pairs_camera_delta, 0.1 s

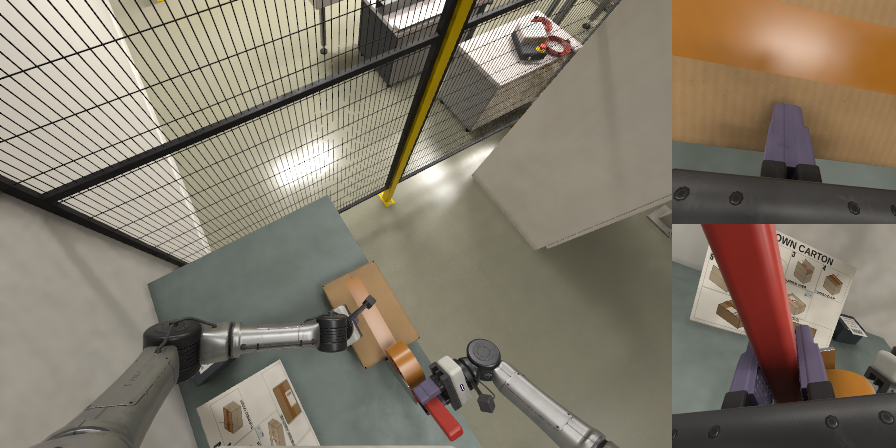R 202 404 639, -88 45 -17, -41 -88 -24, 22. L 45 285 812, 32 17 93, 48 82 -32, 0. Base. Head 0 69. Camera 1843, 0 -36 -93

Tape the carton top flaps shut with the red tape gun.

R: position x=+0 y=-1 z=-1 rotation rx=+1.2 ry=-0.8 rz=+0.2 grip=-22 | L: position x=+0 y=+2 z=+3 rotation rx=-0.1 ry=+0.0 rz=-0.1 grip=+1 | base forward=+0 left=+0 turn_left=+0.0
